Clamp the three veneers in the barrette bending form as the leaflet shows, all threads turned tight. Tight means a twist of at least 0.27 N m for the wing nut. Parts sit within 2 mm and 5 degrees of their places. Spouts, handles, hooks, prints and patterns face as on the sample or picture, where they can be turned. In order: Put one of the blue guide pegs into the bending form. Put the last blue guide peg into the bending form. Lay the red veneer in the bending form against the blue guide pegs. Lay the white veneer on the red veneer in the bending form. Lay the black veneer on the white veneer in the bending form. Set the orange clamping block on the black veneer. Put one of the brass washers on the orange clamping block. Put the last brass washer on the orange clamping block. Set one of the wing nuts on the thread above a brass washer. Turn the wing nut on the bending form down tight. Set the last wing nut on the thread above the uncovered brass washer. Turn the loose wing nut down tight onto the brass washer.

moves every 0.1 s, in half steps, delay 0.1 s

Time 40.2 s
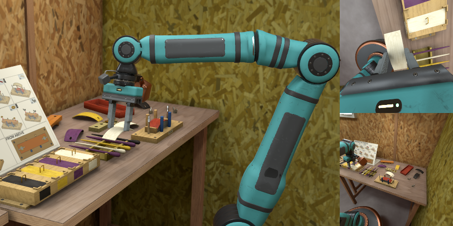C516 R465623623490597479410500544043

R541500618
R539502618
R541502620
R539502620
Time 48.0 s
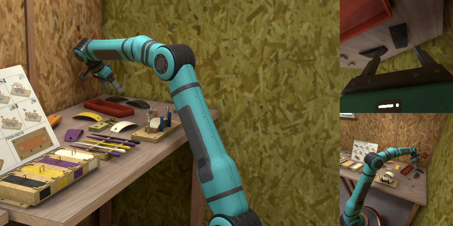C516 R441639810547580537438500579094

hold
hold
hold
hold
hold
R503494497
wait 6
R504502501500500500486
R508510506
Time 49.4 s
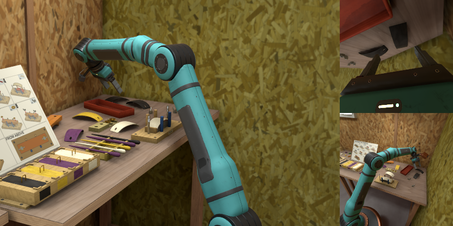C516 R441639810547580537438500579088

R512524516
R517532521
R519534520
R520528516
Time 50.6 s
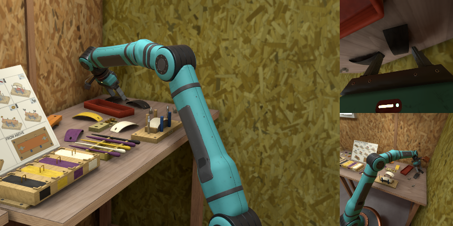C516 R446649816547580537437500578053

hold
hold
hold
R501486498502500500495
R501472498
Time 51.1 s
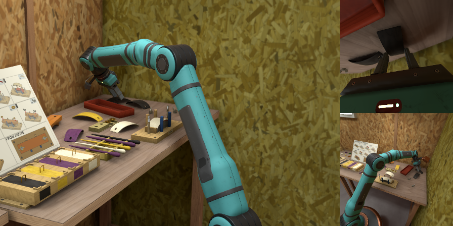C516 R446648816547580538437500578044

R503446495
R504422491500498500500
R506400484500496500500
R510390473500494500500
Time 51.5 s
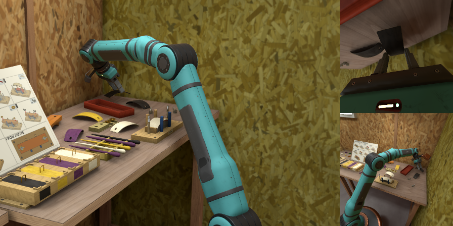C516 R446633814546580539436500577043

R522406445500492500500
R536432417500488500500
R545464395500486500500
R549484387500486500500
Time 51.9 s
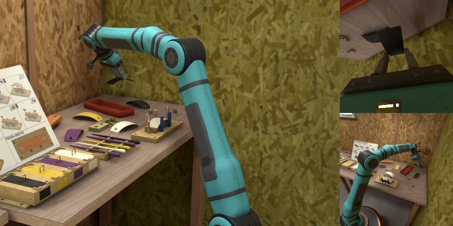C516 R452622801544580542431500572043

R549496386500488500500
R549498386500488500500
R548496384498488500500
R550498383498486500500
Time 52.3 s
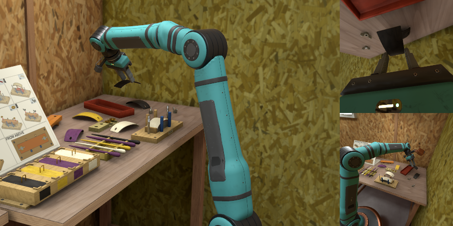C516 R461622780540579546425500566043

R550498383498486500500
R548498384500486502500
R548496384500488500500
R548496384498488500500
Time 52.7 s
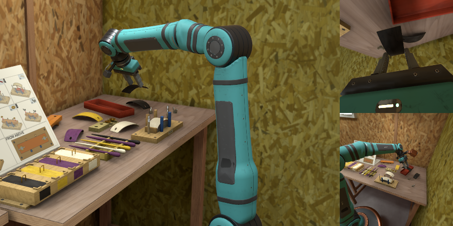C516 R470622759536579549419499559043

R548498384498488500500
R551498385498486500500
R550498383500486500500
R548498384498486500500
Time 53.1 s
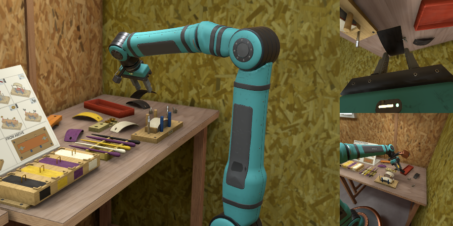C516 R480622734531579553414499551043

R548502384498486500500
R547508388498486500500
R544516399500490500500
R537518415498492500500
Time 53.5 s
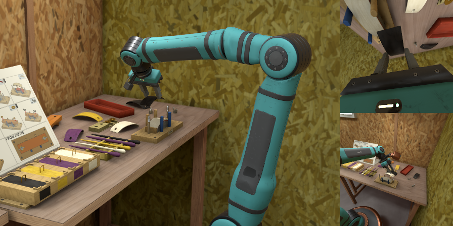C516 R488624716526579555410499544043

R526518438498494500500
R517512461
R508506482
hold
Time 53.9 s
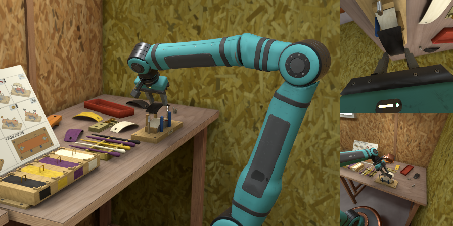C516 R492627707525580555409500542043

hold
hold
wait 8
R504508501500498502500
R507520502499496502500
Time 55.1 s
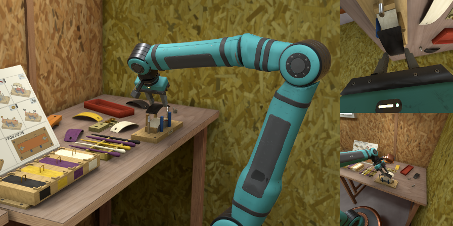C516 R491627708525580555409500542043

R507534502
R504540501
R502544500
R502540500
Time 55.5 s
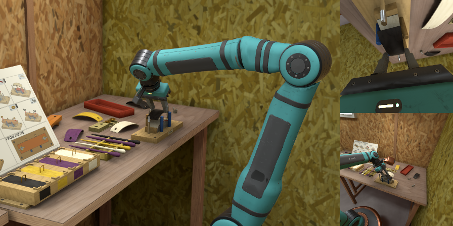C516 R492634708523580555408499540043

R502532500
R502520500
R502510500
hold
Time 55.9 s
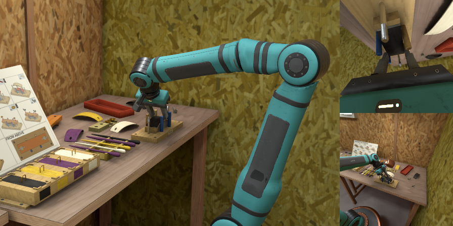C516 R492639708523581555408499540043

R502500500
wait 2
R502498500500500500510
R502498500500500500509
hold
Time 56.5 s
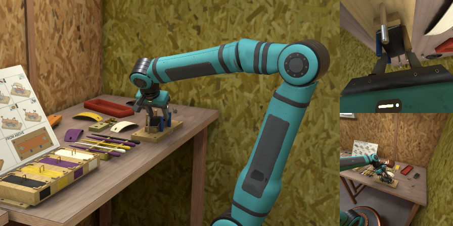C516 R492639708523580555408499540052

hold
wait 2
R502488500
R502474500
R498450499498500500500
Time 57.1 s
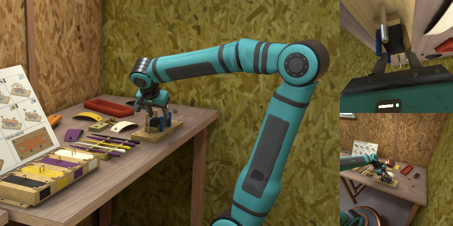C516 R492638708523580555408499540052

R487434499496498501500
R455438501489496505500
R422458500481494509500
R391480501476492510500
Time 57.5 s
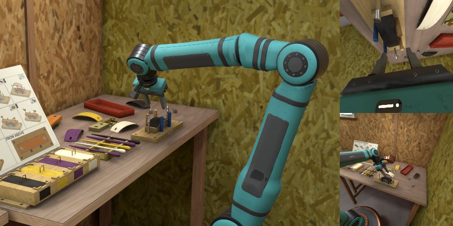C516 R482627708519586548407499538052

R381494502474490510504
R377500501472488511500
R377502501472488511500
R374500499472490511500
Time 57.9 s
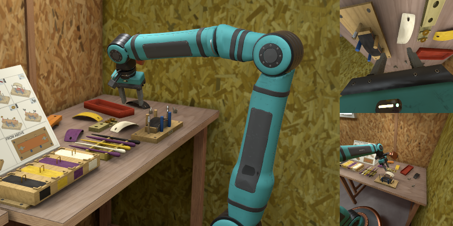C516 R462627708512593535405500532056

R374502499471490509500
R376502499471490509500
R379500500469490509500
R377498501469490509500
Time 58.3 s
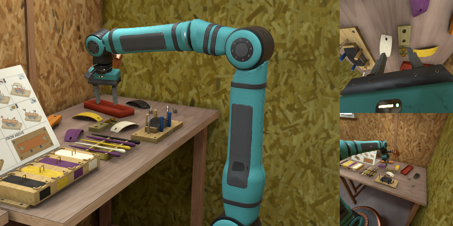C516 R438628708505598517403501526056

R376498499469490509500
R376502497469488509500
R380504496467488508500
R380512498469488507500
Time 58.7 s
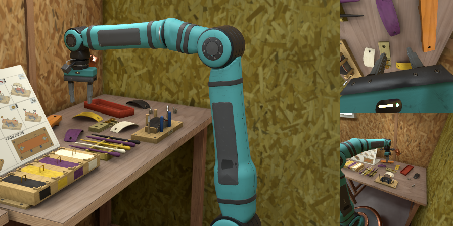C516 R414628708500600497402500518056

R387522498473490507500
R401532497479492505500
R419534497482494502500
R446528497486496501500
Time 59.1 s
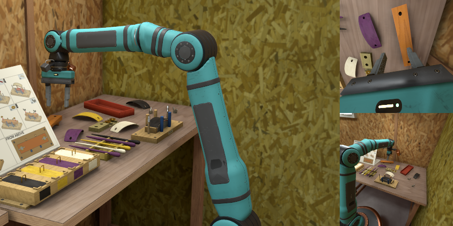C516 R395634708498598482401501512056

R467520498490498502500
R485508499
R496500499
hold
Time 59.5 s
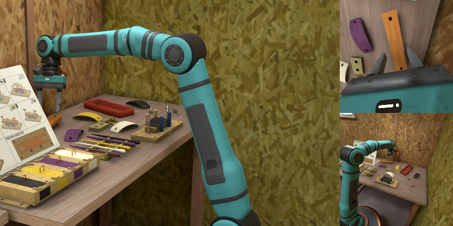C516 R390637708498597477401500511056

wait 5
R501504496
R501514494
R500530490
R501540487502502500500
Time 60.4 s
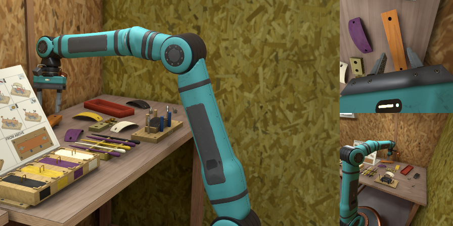C516 R390638707498597477401500511056

R501544487
R501536487
R502528491500500502500
R501516494
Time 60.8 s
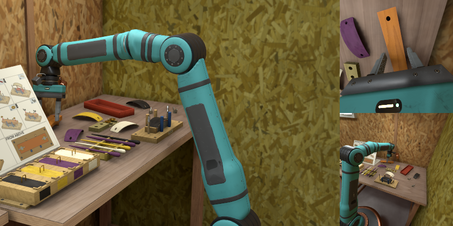C516 R390647705497598478401500512056

R501508496
hold
hold
R501498498500500500480
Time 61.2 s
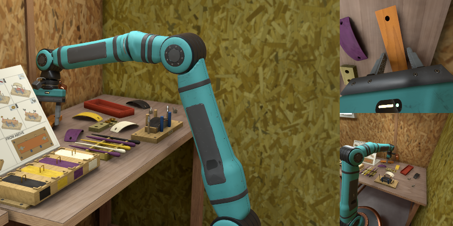C516 R390649705497598478401500512056

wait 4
R501498498500500500490
hold
hold
R502488500
R504474499
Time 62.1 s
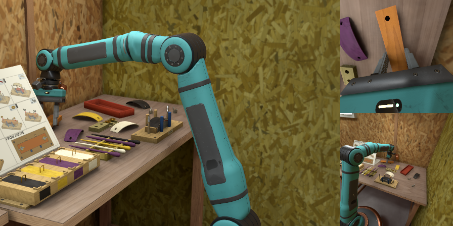C516 R390648705497597478401500512044

R506448499
R507426496500502500500
R514402497
R522392499500504500500
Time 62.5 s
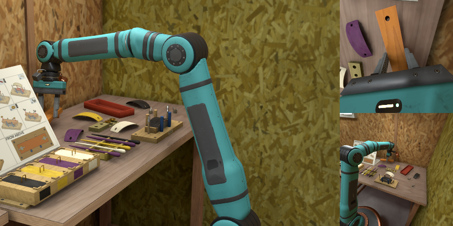C516 R391634705497597478401500513044

R551404500500506500500
R582428499500508500500
R606458497500510500500
R616480497500510500500
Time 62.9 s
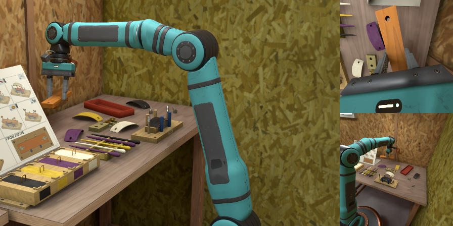C516 R407622705495597478402499519044

R621494498500510500500
R621496498500508500500
R621496498502508500500
R621496500501510498500
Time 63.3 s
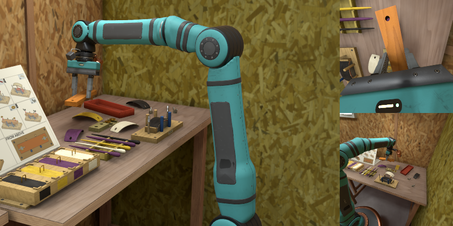C516 R426622705494597478403499524044

R621496498501510498500
R623496499500510498500
R623496497500508500500
R621496500500508500500
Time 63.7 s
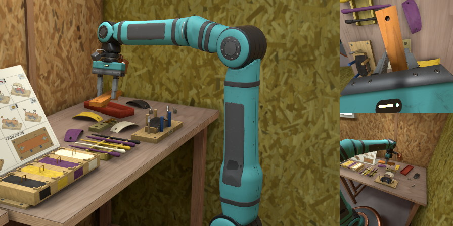C516 R449622705493597478405500530044

R621496500502510500500
R621496500501510498500
R621500498501510498500
R619506498501510498500
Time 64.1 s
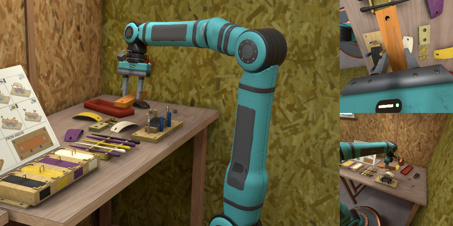C516 R474622706491597479407500537044

R607512499500508500500
R590514499500506500500
R564512499
R541508500501502498500
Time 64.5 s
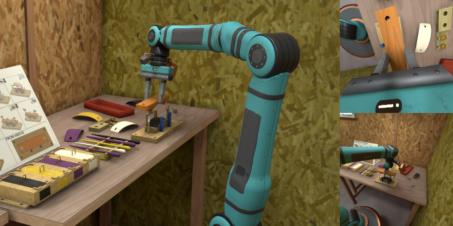C516 R490625706490597479409499541044

R521502501
hold
hold
hold
hold
